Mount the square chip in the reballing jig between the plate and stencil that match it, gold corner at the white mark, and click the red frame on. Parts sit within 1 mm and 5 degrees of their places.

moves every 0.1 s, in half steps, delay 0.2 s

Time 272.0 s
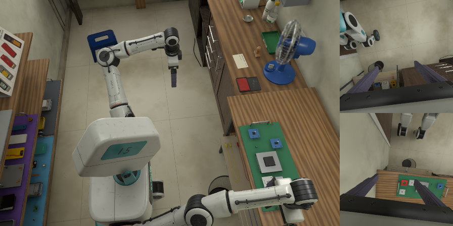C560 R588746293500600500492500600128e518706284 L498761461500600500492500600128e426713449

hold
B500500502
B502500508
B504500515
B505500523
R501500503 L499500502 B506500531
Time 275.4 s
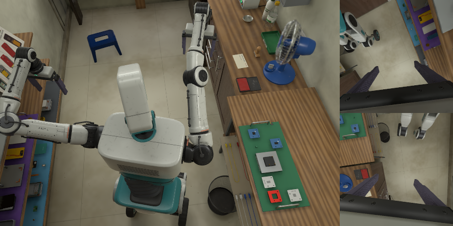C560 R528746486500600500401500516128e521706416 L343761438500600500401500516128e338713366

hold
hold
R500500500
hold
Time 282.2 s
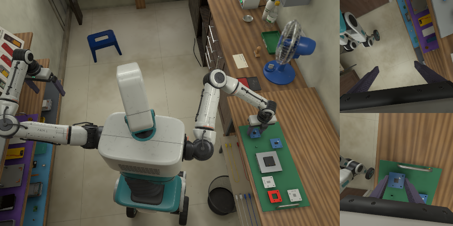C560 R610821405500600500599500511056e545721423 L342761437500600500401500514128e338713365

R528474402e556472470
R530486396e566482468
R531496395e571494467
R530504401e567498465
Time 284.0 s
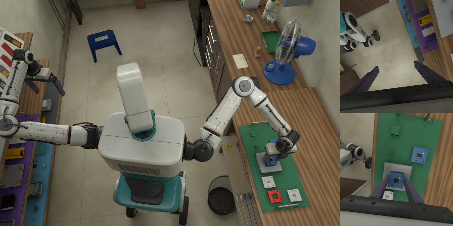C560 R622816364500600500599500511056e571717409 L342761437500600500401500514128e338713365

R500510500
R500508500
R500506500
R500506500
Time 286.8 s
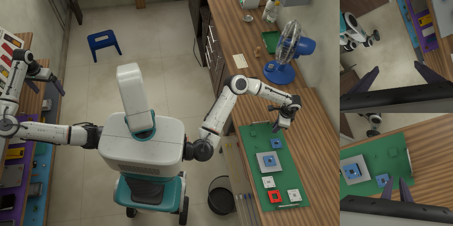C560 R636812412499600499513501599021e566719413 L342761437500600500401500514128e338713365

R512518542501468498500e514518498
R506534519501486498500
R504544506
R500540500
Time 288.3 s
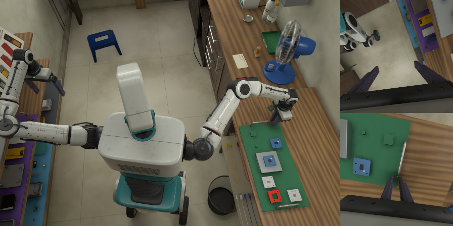C560 R640823422500600500484500599021e570728413 L342761437500600500401500514128e338713365

R500508500
R500508500502500501500
R500506500
hold
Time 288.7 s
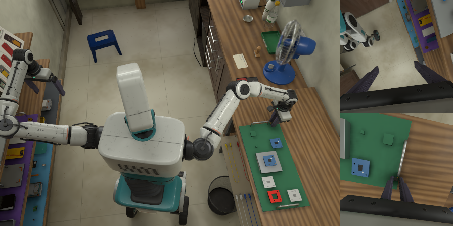C560 R639826422500600500484500599021e571729413 L342761437500600500401500514128e338713365

hold
R500502504
R499502506500502500500
R498502508500504500500
R499502511500508500500
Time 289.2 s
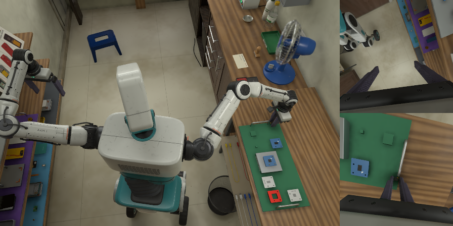C560 R639826422500600500484500599021e571729413 L342761437500600500401500514128e338713365

R499502511
R500502509502504501500
R499502506
hold
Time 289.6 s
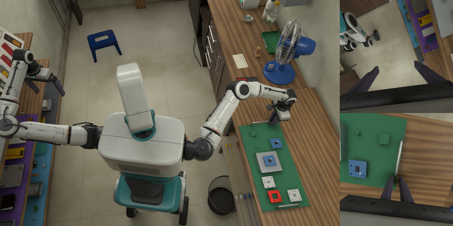C560 R639826424500600500488500599021e570730414 L342761437500600500401500514128e338713365

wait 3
R500498500
R500494500
R500492500498500499500
R500492500498504499500
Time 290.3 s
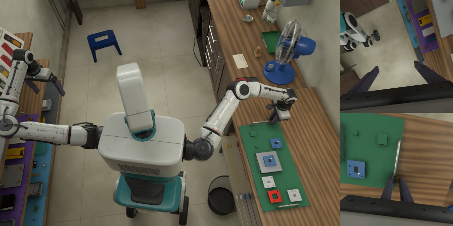C560 R639826425500600501489499599021e570730414 L343761437500600500401500514128e338713365

R499494502500524500500e500498500
R500498504500546500500
R500500504500570500500
R497500505500588500500e494512508
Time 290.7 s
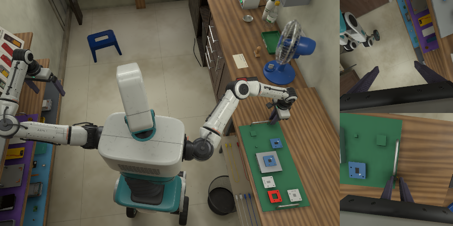C560 R639824425500600500502500600021e570730414 L342761437500600500401500514128e338713365

R496500507500596500500
R498500508500596500500e492514507
R496500507500596500500e495512506
R499500506500596500500e493512505
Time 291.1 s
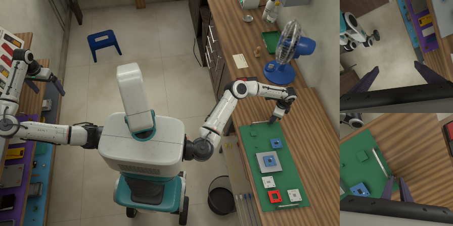C560 R638824426500600500563500578021e568733416 L342761437500600500401500514128e338713365

R497500505500584500500
R498502504500564500500
R499506502501538498500
R500510500500516500500
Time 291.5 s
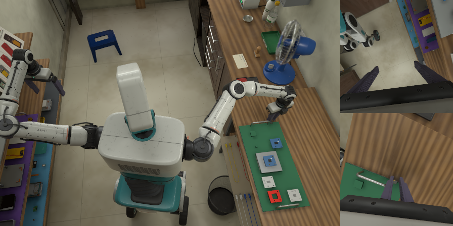C560 R638824428500600500597500523021e567736418 L342761437500600500401500514128e338713365

R500510500500504500500e504498497
R502510501
hold
hold
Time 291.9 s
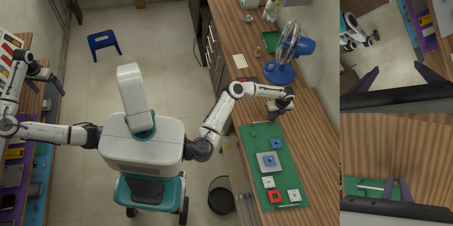C560 R638826428500600500599500511021e567736417 L343761437500600500401500514128e338713365

hold
R498500499500500500497
R498500499500500500496
hold
hold
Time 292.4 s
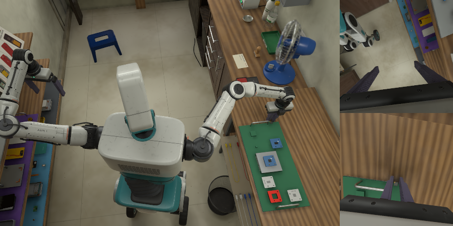C560 R638827428500600500599500511021e567737418 L342761437500600500401500514128e338713365

R502500501500500500497
hold
R500500500500500500497
hold
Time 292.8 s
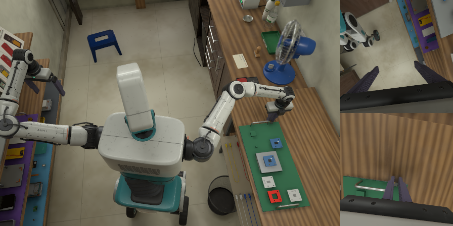C560 R638826428500600500599500511015e567737417 L342761437500600500401500514128e338713365

hold
R500486500500500500496
R500470500500500500508
R500454500
R500442500
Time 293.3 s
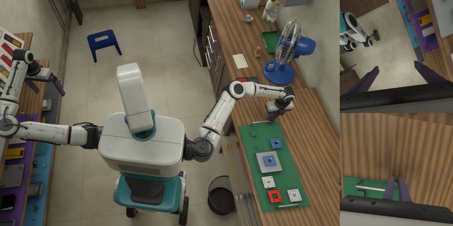C560 R638824428500600500599500511015e566735418 L343761437500600500401500514128e338713365

R498446499
R498458499499502502500
R497478492499508502500
R490494479500518500500e487484503
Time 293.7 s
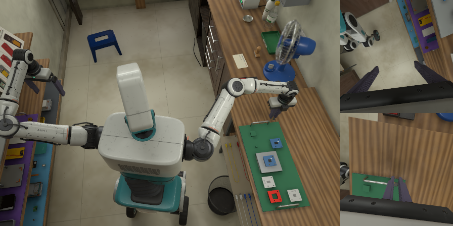C560 R638813428500600500599500511015e565730417 L342761437500600500401500514128e338713365

R472500454500542500500e470478510
R457500426500568500500e457476514
R449500411500584500500e455480513
R445504405497588501500e461486511
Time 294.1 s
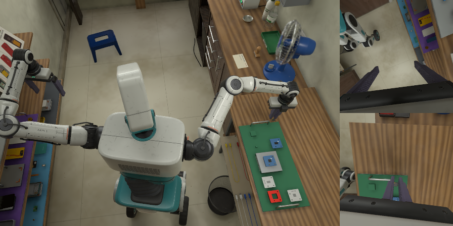C560 R634811421500600501599500487015e559725419 L343761437500600500401500514128e338713365

R444514402497590501500e470496510
R445528405499590502500e482506509
R453544416499578502500e496518507
R462550434499560502500e504524506
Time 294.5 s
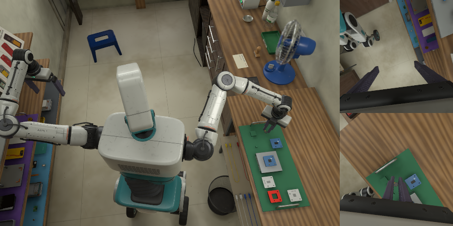C560 R621814400501600501569500428015e553724421 L342761437500600500401500514128e338713365

R478544460497536501500e507520504
R490532484498514499500
R497516496
R500504500500500500500
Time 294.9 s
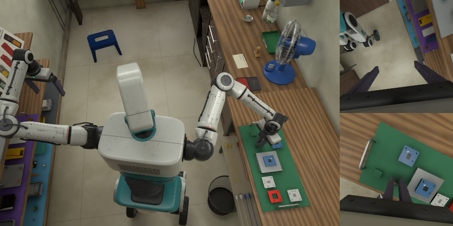C560 R614823388500600500537500407015e554728422 L342761437500600500401500514128e338713365

hold
hold
hold
R502502501
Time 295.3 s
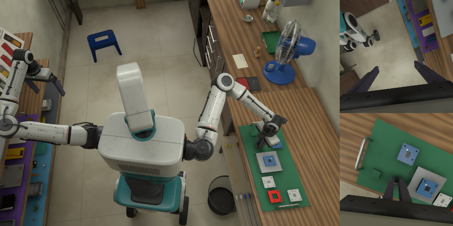C560 R614824388500600500536500407015e554728422 L342761437500600500401500514128e338713365

hold
R502502501
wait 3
R500500500500500500510
R500500500500500500506
hold
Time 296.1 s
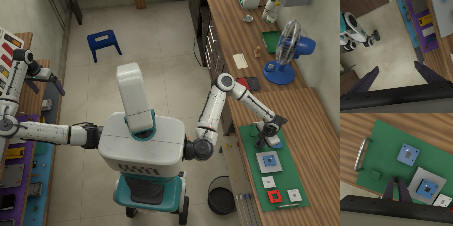C560 R615825388500600500536500407015e554728422 L342761437500600500401500514128e338713365

hold
hold
hold
hold
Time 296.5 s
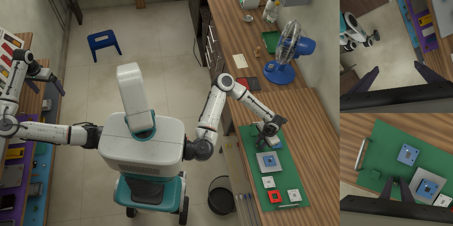C560 R615825388500600500536500407021e554728422 L342761437500600500401500514128e338713365

hold
R500496500
R500490500
R500488500
R498490499500494500500
R496494498500472500500
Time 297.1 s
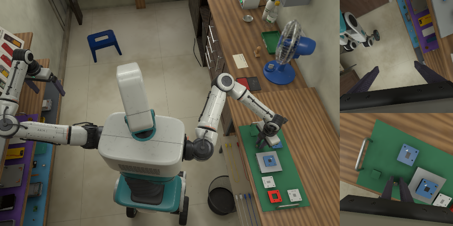C560 R615823388500600500536500407021e554728422 L342761437500600500401500514128e338713365

R496496498500448500500
R495498497499426502500e500486496
R492500498499408502500
R490502497500400500500
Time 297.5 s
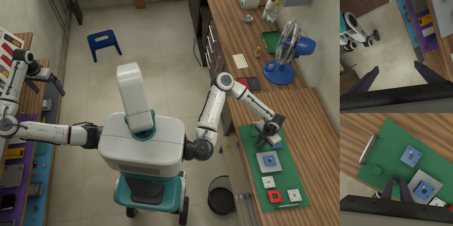C560 R614822388500600500561500420021e553726422 L342761437500600500401500514128e338713365

R491500495500400500500e501480494
R491500495500400500500e502478492
R491500495500404500500e502480492
R493500496500420500500
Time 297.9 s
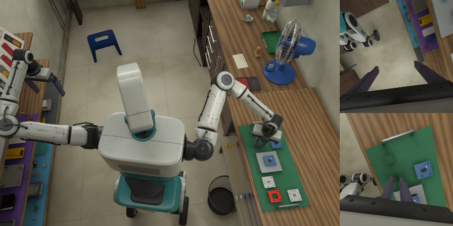C560 R612822387500600500598500483021e553722420 L342761437500600500401500514128e338713365

R496500500499442502500
R498504499499468502500
R500508500500488500500
R500510500
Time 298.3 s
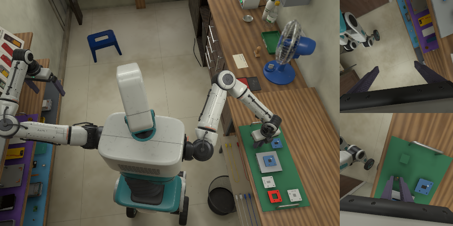C560 R611822387500600500594500535021e553720420 L342761437500600500401500514128e338713365

R500510500
R500506500
hold
hold
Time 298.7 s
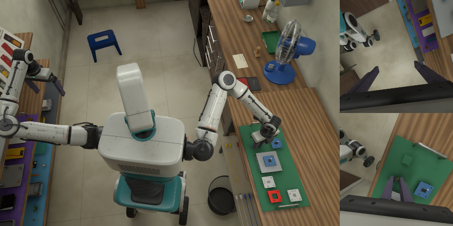C560 R611824386500600500593500538021e554721420 L342761437500600500401500514128e338713365

R500500500500500500497
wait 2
R500500500500500500496
R500500500500500500497
hold
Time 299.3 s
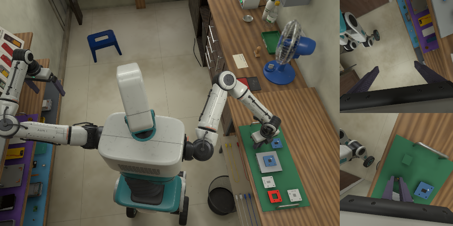C560 R611824386500600500593500538017e554721420 L342761437500600500401500514128e338713365

R500500500500500500497
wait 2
R500490500
R503478495500502500500
R512464477500510500500
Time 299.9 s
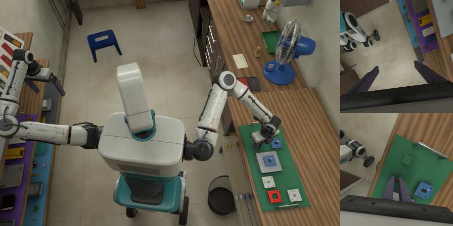C560 R611824386500600500593500538015e554721420 L342761437500600500401500514128e338713365

R523456455500516500500
R529462443500520500500e540480475
R534472434500522500500
R535486432500522500500
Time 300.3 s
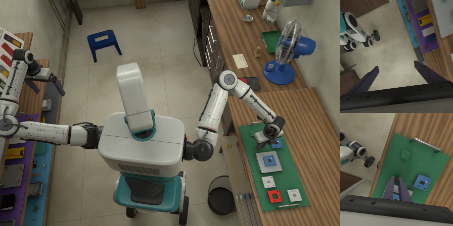C560 R614816380500600500595500530015e558716416 L342761437500600500401500514128e338713365

R532496438500522500500
R524502454500516500500
R514506473498508499500
R505508489498504499500
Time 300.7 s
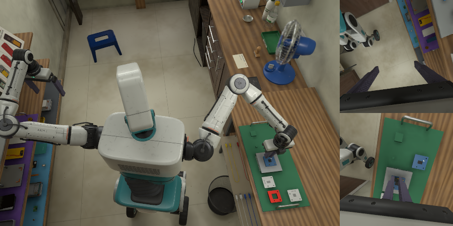C560 R621813366500600501599500514015e569717410 L343761437500600500401500514128e338713365

R501506498
hold
R500502500
hold
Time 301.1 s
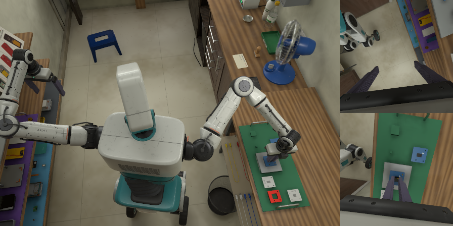C560 R622815364500600500599500511015e570718410 L343761437500600500401500514128e338713365

R500500500
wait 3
R500504500
R501508498500498500500
R499510497
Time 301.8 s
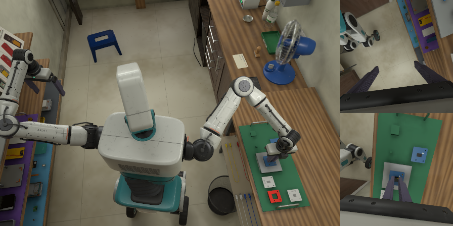C560 R622815364500600500599500511015e571718410 L342761437500600500401500514128e338713365

R498508499
R500506500
R500504500
hold
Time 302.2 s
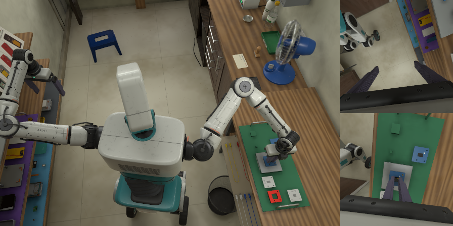C560 R622817363500600500599500512015e571719410 L342761437500600500401500514128e338713365

hold
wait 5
R503500504
R504500505
R502502501
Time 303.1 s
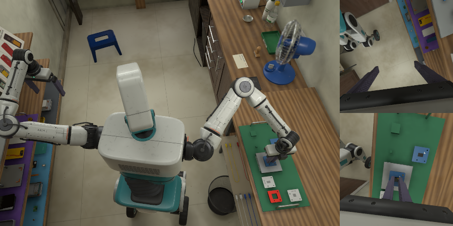C560 R622817363500600500599500512015e571719410 L342761437500600500401500514128e338713365

R497502496
hold
hold
hold
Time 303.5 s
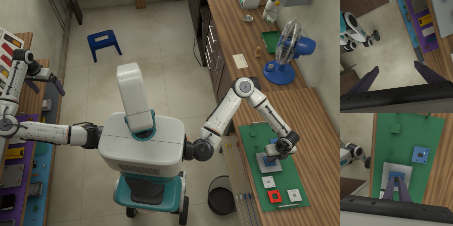C560 R622817364500600500599500512015e571719410 L342761437500600500401500514128e338713365

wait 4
R496500498
R495498497
R498498499
R504500502
hold
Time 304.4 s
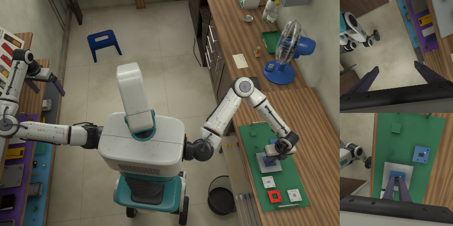C560 R621817363500600500599500512015e571719410 L342761437500600500401500514128e338713365

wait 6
R500500500500500500508
hold
hold
hold
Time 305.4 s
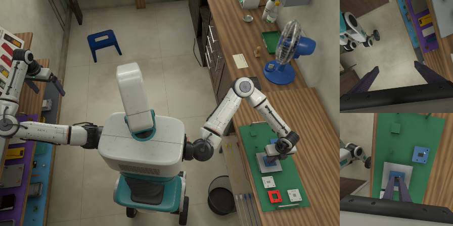C560 R622817363500600500599500512015e571719410 L342761437500600500401500514128e338713365

hold
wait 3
R501494498500500500540
R504486493500500500540
R517478471500500500540e520488479
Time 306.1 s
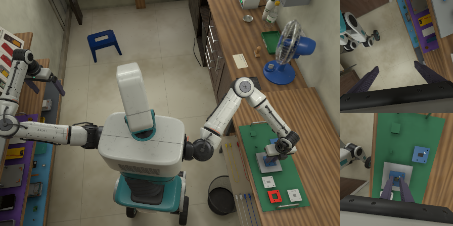C560 R622817363500600500599500512023e571719410 L342761437500600500401500514128e338713365

R534478443500500500538e543490459
R547486416
R554496402
R559504398500502500500
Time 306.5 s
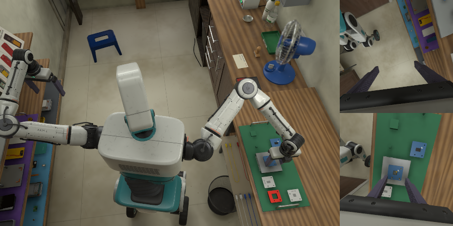C560 R627813355500600500599500512069e580718402 L342761437500600500401500514128e338713365

R559510398
R554524402
R549534413e552532416
R534532443e532524442
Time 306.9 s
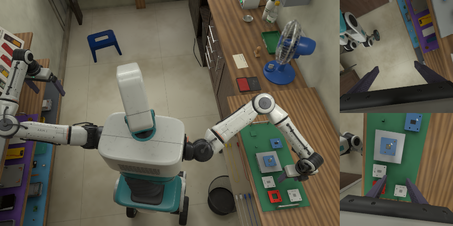C560 R639814332499600500599501511069e595725383 L342761437500600500401500514128e338713365

R518524473e515512471
R508514493
hold
R500500500
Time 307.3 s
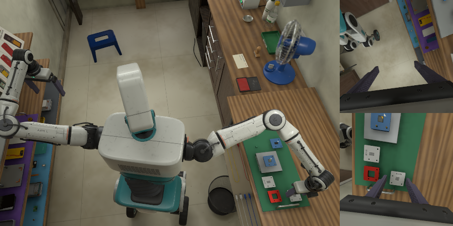C560 R645820321499600500599501511069e600728374 L342761437500600500401500514128e338713365

hold
hold
hold
hold
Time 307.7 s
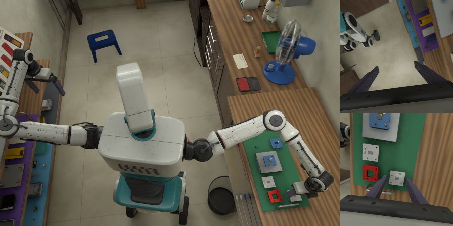C560 R645821321500600500599500511069e599728375 L342761437500600500401500514128e338713365

R502506501
R504512502
R502514501
R502512501
R500510500
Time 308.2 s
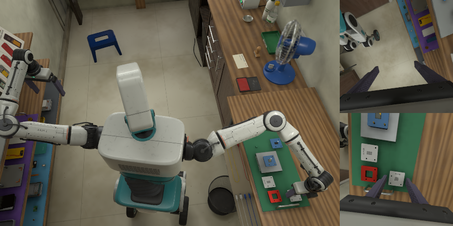C560 R646823321500600500599500511069e600729374 L343761437500600500401500514128e338713365

R500508500
hold
hold
hold
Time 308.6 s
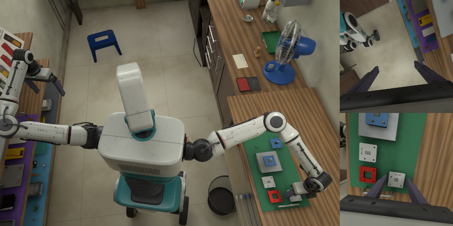C560 R646824321500600500599500511069e600729374 L342761437500600500401500514128e338713365

R500500500500500500484
hold
hold
hold
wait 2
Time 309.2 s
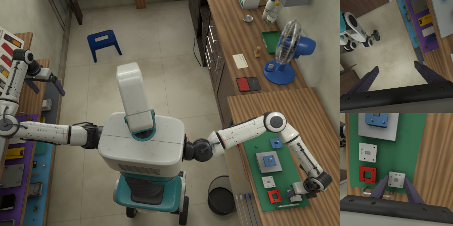C560 R646824321500600500599500511056e600729374 L342761437500600500401500514128e338713365

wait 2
R500490500
R498476504500496500500
R488464519500480500500
R476456537500460500500
R465460561500438500500
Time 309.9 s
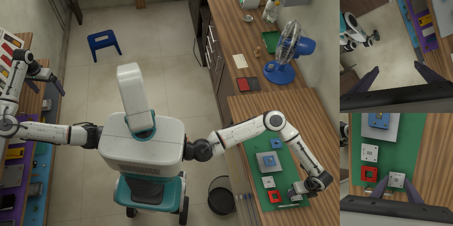C560 R645820323500600500598500517056e599727377 L343761437500600500401500514128e338713365

R456472577499420502500e452450559
R451486583499412502500
R451496583501408503500
R450500585501408503500
